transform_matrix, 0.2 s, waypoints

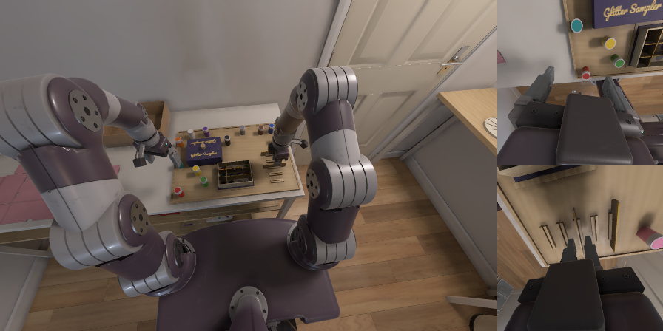R 422 -190 65, 1 0 -100, 100 -1 1, 19. L 407 249 179, 1 1 -100, -30 -95 -1, 94. Base. Camera 10 -9 746, 51 -7 -86, -13 -99 0
right matrix: 0.014 1.000 0.006 0.422 1.000 -0.014 0.003 -0.190 0.003 0.006 -1.000 0.065; gripper: 0.019
left matrix: 0.953 -0.303 0.007 0.407 -0.303 -0.953 0.006 0.249 0.004 -0.008 -1.000 0.179; gripper: 0.094
base: 0.000 0.000 0.000

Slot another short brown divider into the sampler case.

right matrix: 0.019 1.000 0.006 0.421 1.000 -0.019 0.004 -0.185 0.004 0.006 -1.000 0.037
left matrix: 0.957 -0.289 0.012 0.408 -0.289 -0.957 0.005 0.249 0.010 -0.008 -1.000 0.179
